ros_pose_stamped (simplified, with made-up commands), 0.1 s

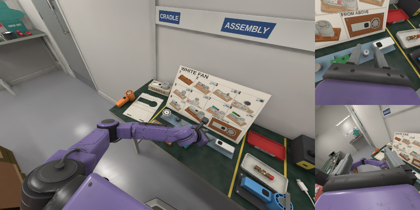R 291 -189 1429, 47 88 -7, 81 -47 -36, 94. L 534 -70 978, 62 -55 -56, -66 -75 0, 39. Base. Camera 123 35 1543, 63 30 -72, 44 -90 0
right_pose: {position: {x: 0.2911, y: -0.1895, z: 1.4290}, orientation: {x: -0.686, y: -0.254, z: -0.512, w: 0.450}}
right_gripper: {position: 0.0940}
left_pose: {position: {x: 0.5336, y: -0.0698, z: 0.9783}, orientation: {x: 0.825, y: -0.313, z: 0.441, w: 0.165}}
left_gripper: {position: 0.0388}
base: {forward: 0.0000, left: 0.0000, turn_left: 0.000}

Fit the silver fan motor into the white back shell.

right_pose: {position: {x: 0.2911, y: -0.1894, z: 1.4290}, orientation: {x: -0.686, y: -0.254, z: -0.512, w: 0.450}}
left_pose: {position: {x: 0.5398, y: -0.0758, z: 0.9582}, orientation: {x: 0.825, y: -0.313, z: 0.441, w: 0.165}}
